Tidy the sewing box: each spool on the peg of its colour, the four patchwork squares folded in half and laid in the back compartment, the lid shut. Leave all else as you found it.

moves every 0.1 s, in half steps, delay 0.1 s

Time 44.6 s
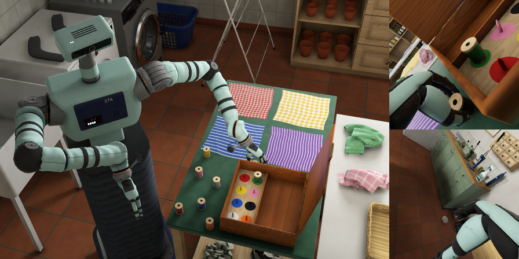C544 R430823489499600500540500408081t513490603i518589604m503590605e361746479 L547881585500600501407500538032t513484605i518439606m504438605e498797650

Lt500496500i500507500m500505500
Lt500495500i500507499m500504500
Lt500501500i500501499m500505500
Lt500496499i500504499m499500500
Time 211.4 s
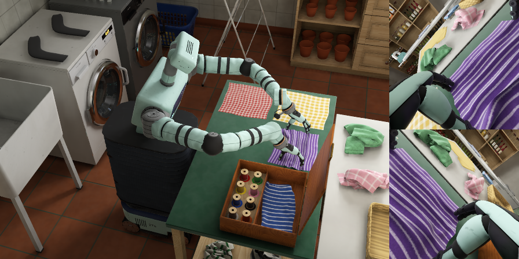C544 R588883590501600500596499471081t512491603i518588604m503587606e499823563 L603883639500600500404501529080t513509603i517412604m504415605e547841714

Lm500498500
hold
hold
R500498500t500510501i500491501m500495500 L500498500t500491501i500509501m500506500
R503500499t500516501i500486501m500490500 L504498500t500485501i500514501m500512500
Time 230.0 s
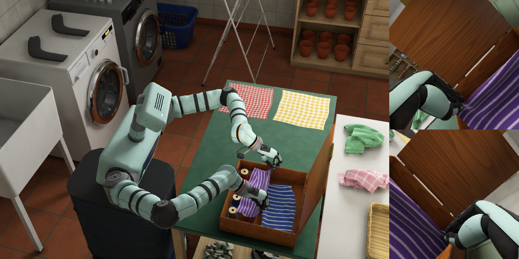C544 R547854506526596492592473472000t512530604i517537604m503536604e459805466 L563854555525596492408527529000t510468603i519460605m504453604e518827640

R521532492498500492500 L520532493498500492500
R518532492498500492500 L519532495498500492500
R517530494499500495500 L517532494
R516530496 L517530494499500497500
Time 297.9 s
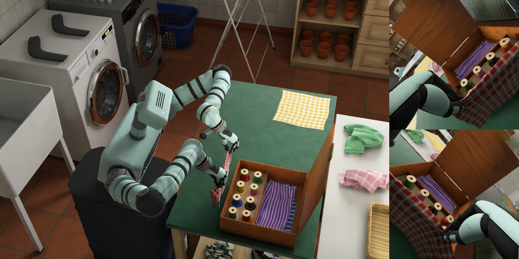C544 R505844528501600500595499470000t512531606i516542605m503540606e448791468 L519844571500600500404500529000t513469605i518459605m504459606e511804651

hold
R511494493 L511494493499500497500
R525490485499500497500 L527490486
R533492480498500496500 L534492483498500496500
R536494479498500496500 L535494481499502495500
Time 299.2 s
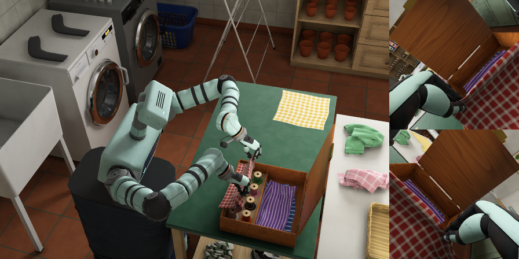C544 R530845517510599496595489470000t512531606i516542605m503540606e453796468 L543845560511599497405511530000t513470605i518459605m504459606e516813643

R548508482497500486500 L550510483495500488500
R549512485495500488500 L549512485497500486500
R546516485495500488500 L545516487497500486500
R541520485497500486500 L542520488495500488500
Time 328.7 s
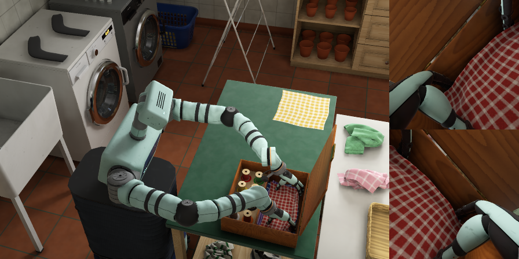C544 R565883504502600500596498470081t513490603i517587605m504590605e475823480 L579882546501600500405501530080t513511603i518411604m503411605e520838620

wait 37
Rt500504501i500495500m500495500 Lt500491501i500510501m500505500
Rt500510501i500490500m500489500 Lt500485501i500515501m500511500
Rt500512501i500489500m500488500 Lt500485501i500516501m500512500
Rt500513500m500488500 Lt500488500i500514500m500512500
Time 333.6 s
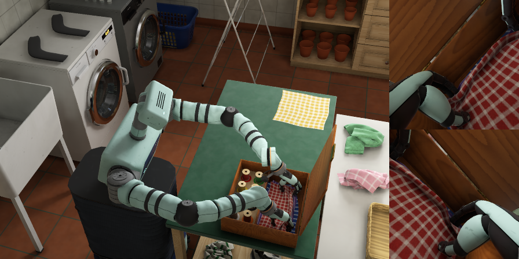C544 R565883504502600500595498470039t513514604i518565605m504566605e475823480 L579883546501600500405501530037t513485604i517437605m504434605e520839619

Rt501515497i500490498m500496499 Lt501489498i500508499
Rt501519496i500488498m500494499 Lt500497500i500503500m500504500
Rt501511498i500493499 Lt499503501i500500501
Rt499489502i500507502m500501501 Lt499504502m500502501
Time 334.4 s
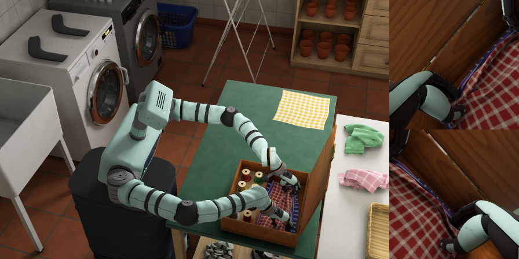C544 R565883504502600500595498470033t513517604i518563605m504563605e475823480 L579883546501600500405501530018t513475603i517446604m504442605e520839619

Lt500502501
hold
Rt500505500i500496500m500496500
R500496500t500506500i500495500m500495500 L497494501t500502500i500497501m500499500
R503496499i500495500m500495500 L497490501498500499500t500505500i500494501m500497500
R504496498t500504500i500495500m500495500 L497486501t500506500i500492500m500495500
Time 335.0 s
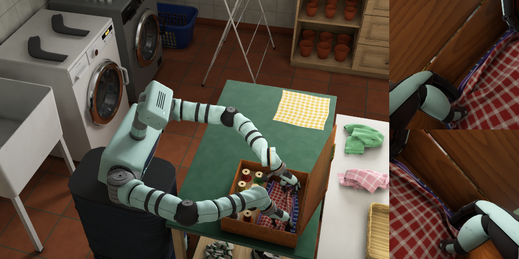C544 R566883504502600500596498470030t512518604i518561605m504561605e475823480 L579882546501600500405501530020t513477604i517446605m504443605e520839619

R503496499t500504500i500495500m500495500 L497486501i500494500
R503496499t500504500i500495500m500495500 L498484499
R503498499t500504500i500495500m500494500 L498484496
R502498501t500504500i500495500m500494500 L497486493
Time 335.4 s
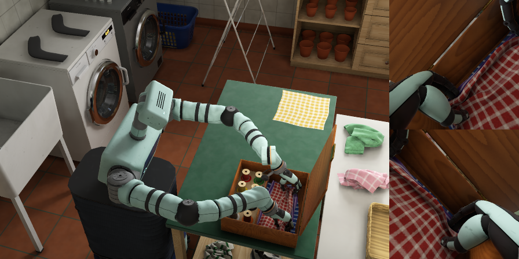C544 R567883504502600500596498470019t513523604i518555605m504555606e476824481 L579880546502600499405502530032t513483604i517438605m504438605e520837619

Rt500504500i500495500m500494500 L496488491
R500496500t500504500i500495500m500494500 L495490488
Rt500504500i500495500m500494500 L494492487
R497496501t500505500i500494500m500494500 L494496490
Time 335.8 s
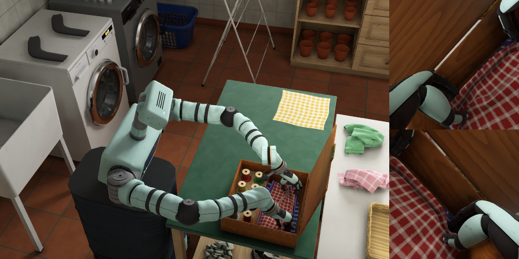C544 R568883504502600500596498470009t513528604i518549605m504548606e476824482 L579878543501600499405502530032t513483604i517438605m504438605e519837617

Rt500505500i500494500m500494499 L496496491
Rt500505500i500494499m500494499
Rt500506500i500493498m500494499 L497496498
Rt500507499
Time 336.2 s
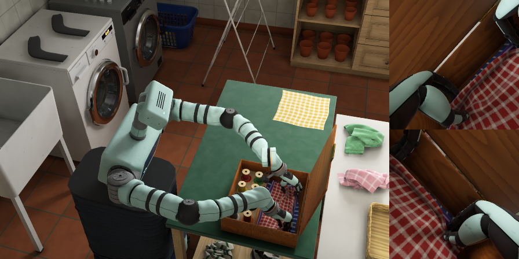C544 R568883504502600500596498470000t513531605i518544606m504542606e476824482 L579878541502600499405502530033t513483604i517438605m504438605e519836614

Rt500506499i500498500m500498499
Rt501513495i499493497m500495497
Rt502520492i498488495m501493496
Rt502524490i498486493m501491495
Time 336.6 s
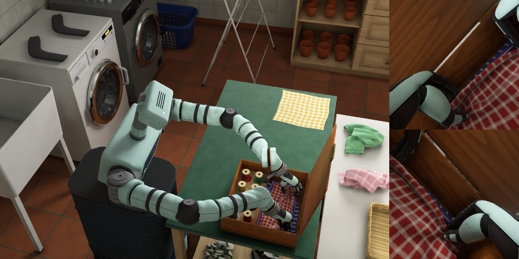C544 R568883504502600500595498470000t513532606i518542605m503541606e476824482 L579878541502600499405502530033t513483604i517438605m504438605e519836614

hold
hold
hold
hold
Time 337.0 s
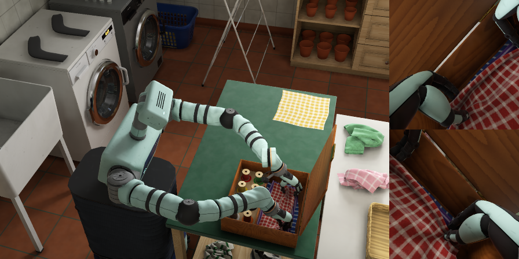C544 R568883504502600500595498470000t512533605i517542605m505540606e476824482 L579878541502600499405502530033t513483604i517438605m504438605e519836614

L501496505
L507496509
L509496512
L511498513
L507502511
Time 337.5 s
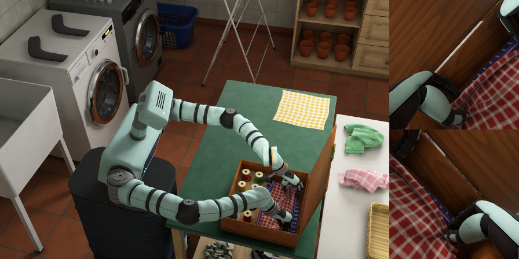C544 R568883504502600500595498470000t512533605i517542605m505540606e476824482 L580878542502600499405502530033t513483604i517438605m504438605e519836615

L503506511
L500508507
L498508503
L498506503
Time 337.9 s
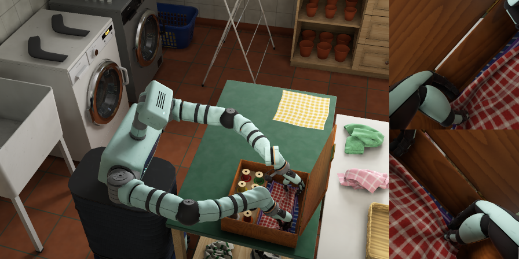C544 R568883504502600500595498470000t512533605i517542605m505540606e476824482 L582880544502600499405502530032t513483604i517438605m504438605e519838616

L496504502
L496502502
hold
hold
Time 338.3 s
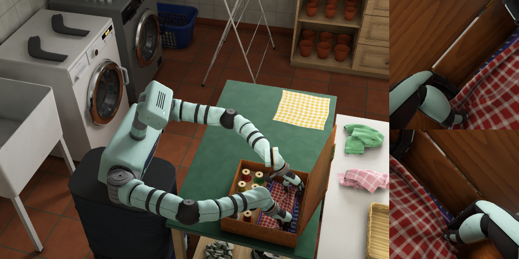C544 R568883504502600500595498470000t512533605i517542605m505540606e476824482 L582881544502600499405502530032t513483604i517438605m504438605e519838616

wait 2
Lt500497500i500503500m500502500
L497496501t500495500i500505500m500505500
Lt500495500
L499496502t500496500i500505500m500505500
Lt500496500i500505500m500505500
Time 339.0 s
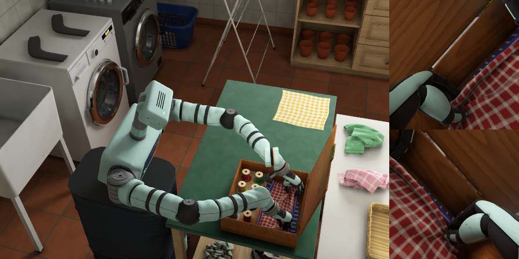C544 R568883504502600500595498470000t512533605i517542605m505540606e476824482 L582881544502600499405502530025t513479604i517442605m504441605e519838616

L497496501t500496500i500505500m500505500
Li500505500m500505500
Lt500496500i500505500m500505500
Lt500496500i500505500m500505500
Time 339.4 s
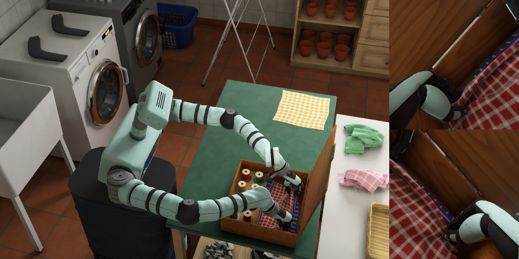C544 R568883504502600500595498470000t512533605i517542605m505540606e476824482 L582881544502600499405502530015t513475604i517447605m504447605e519838615

Lt500496500i500505500m500505500
Lt500496500i500506500m500505500
Lt500496500i500506500m500505500
Lt500495500i500506499m500505500
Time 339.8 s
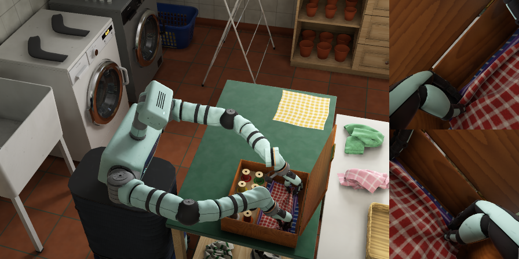C544 R568883504502600500595498470000t512533605i517542605m505540606e476824482 L582881544502600499405502530006t513471605i518453606m504453605e519838615

Lt500495500i500507498m500505500
Lt500495500i500506498m500505500
Lt500493500m500506500
Lt500493498i499504499m500503499
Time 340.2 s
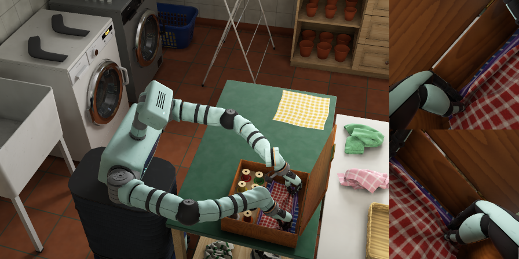C544 R568883504502600500595498470000t512533605i517542605m505540606e476824482 L582881544502600499405502530000t513469605i518457606m504457606e519838615

Lt501484494i499509496m500506496
Lt502476490i498515493m501509494
Lt502475490i498515493
hold
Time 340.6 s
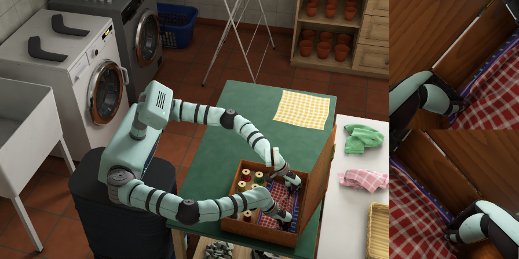C544 R568883504502600500595498470000t512533605i517542605m505540606e476824482 L582881544502600499405502530000t513469606i518459605m503459606e519838615

hold
L499496502
hold
hold
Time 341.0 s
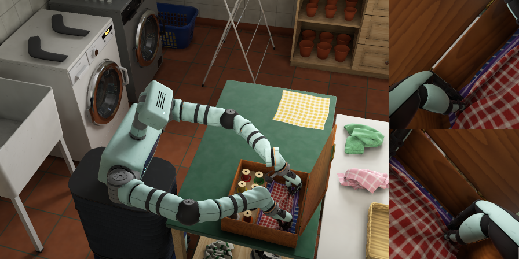C544 R568883504502600500595498470000t512533605i517542605m505540606e476824482 L583881544502600499405502530000t514468606i518458606m505459606e519838615

L497498501
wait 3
R498486499 L491488504
R500474500 L487478506503500499500
R497466501498500499500 L488472505501500498500
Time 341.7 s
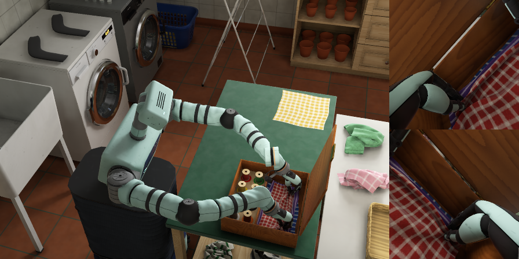C544 R568881503502600500595498470000t512533605i517542605m505540606e476824482 L582880544502600500405502530000t514468606i518458606m505459606e519838616

R493460503498500496500 L489468503499500497500
R491456504 L491462504499500495500
R489454503499500497500 L488454505
R486448503499500495500 L485448505499500497500
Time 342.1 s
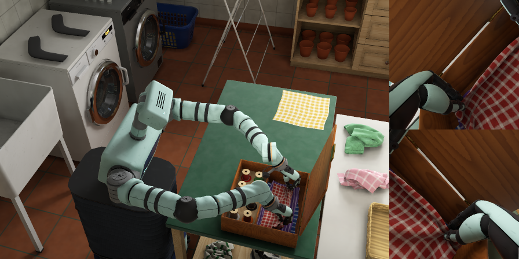C544 R567873504504600499595496470000t512533605i517542605m505540606e475819481 L580873545505600499405505530000t514468606i518458606m505459606e520835618

R484450504 L485448505498500496500
R489466503499500497500 L491466504
hold
hold
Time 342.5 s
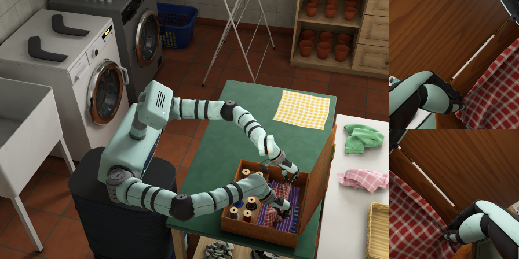C544 R565865504507600498595493470000t512533605i517542605m505540606e472814479 L578865546507600498405507530000t514468606i518458606m505459606e520831621

L497498501
hold
hold
hold
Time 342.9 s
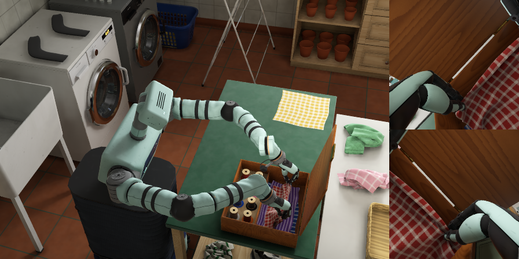C544 R566865504507600498595493470000t512533605i517542605m505540606e472814479 L578865545506600498405507530000t514468606i518458606m505459606e520831621

R495480501 L495480501
R491462504 L492462502501500498500e498478496
R488452505498500499500 L488452505
R487448506 L484448507499500497500
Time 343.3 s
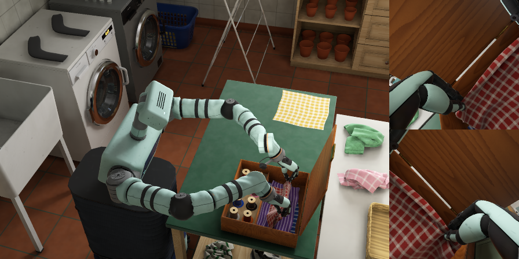C544 R565860504507600498595493470000t512533605i517542605m505540606e471812479 L578860546507600499405507530000t514468606i518458606m505459606e520828621

R484448507499500497500 L484446507
R482448508 L483448509
R479444508499500497500 L479446508499500497500
R478444510 L476444509
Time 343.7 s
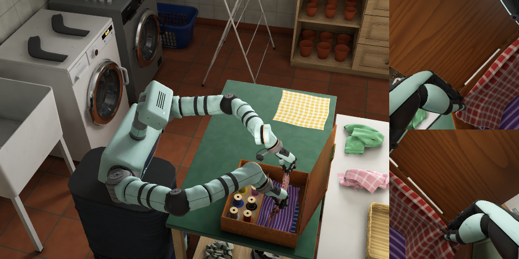C544 R561849506509600497595491471000t512533605i517542605m505540606e469806479 L574849547509600498405509530000t514468606i518458606m505459606e519823623

R474446512499500497500 L474444512499500497500
R470448515499500497500 L470448515498500496500
R467452516498500496500 L467452516498500496500
R466458517498500496500 L465460516500500496500
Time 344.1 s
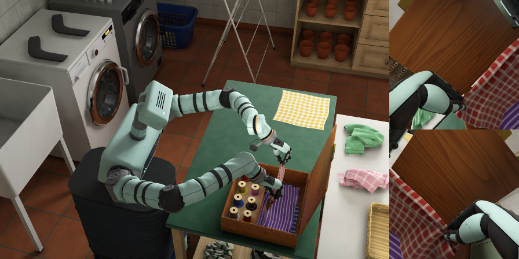C544 R556838508511599496595488471000t512533605i517542605m505540606e464799478 L569837550512599497405512530000t514468606i518458606m505459606e519817627

R464466518499500495500 L464466518500500496500
R463470520 L464468521498500496500
R463474520499500497500 L463474520498500496500
R465478519498500496500 L465480519
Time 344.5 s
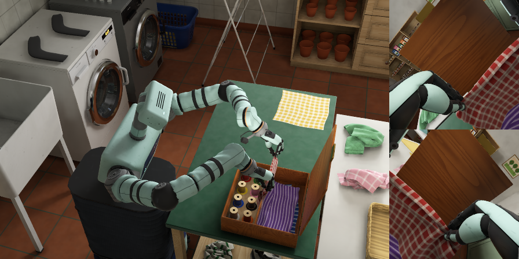C544 R548831512515599495594484471000t512533605i517542605m505540606e459794476 L561830554516599495406516530000t514468606i518458606m505459606e518813633

R479486511 L478486513
R493494503 L492494505500500500500
L498498499
hold
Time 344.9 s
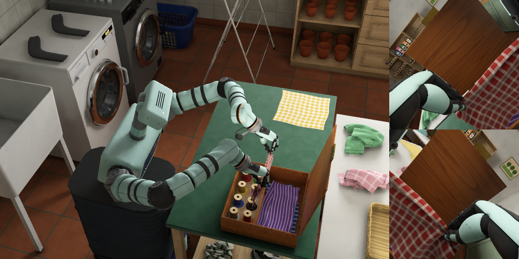C544 R545829514516598494594483471000t512533605i517542605m505540606e457792476 L558829556517599495406517530000t514468606i518458606m505459606e517811636

hold
hold
R496496502
R496496502 L496496502
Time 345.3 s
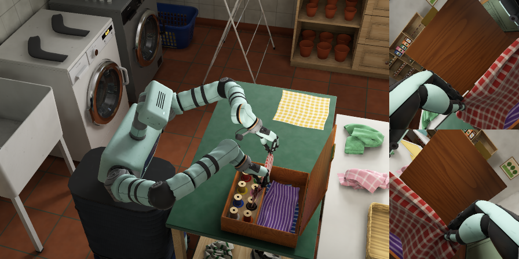C544 R545829514516599494594483471000t512533605i517542605m505540606e457792476 L558829556516599495406517530000t514468606i518458606m505459606e517811636

hold
hold
hold
hold
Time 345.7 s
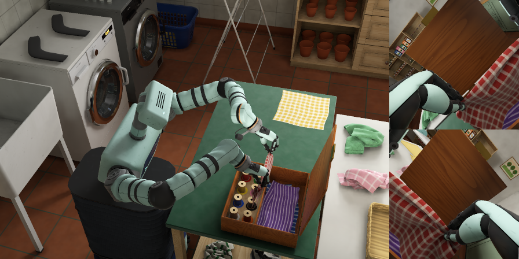C544 R545829514516599494594483471000t512533605i517542605m505540606e457791476 L558828556516599495406517530000t514468606i518458606m505459606e517811636

hold
hold
hold
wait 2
B500506500
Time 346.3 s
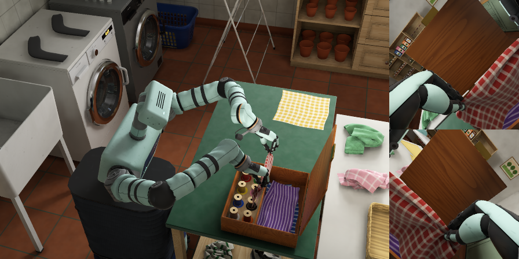C544 R545829514516599494594483471000t512533605i517542605m505540606e457791476 L558828556516599495406517530000t514468606i518458606m505459606e517811636

B499519499
R499496509500500500500 B497534499
R501494517 B496546499
B497553499
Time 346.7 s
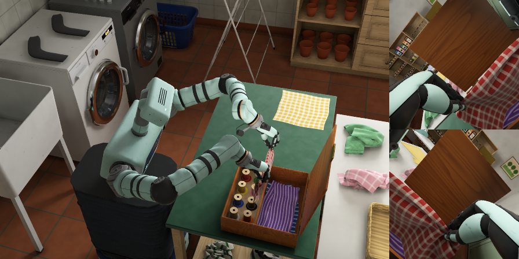C544 R547829523516599495594483471000t512533605i517542605m505540606e459791484 L560829565516599496406517530000t514468606i518458606m505459606e519811644

B497555498
B496551498
B497542499
B498530500
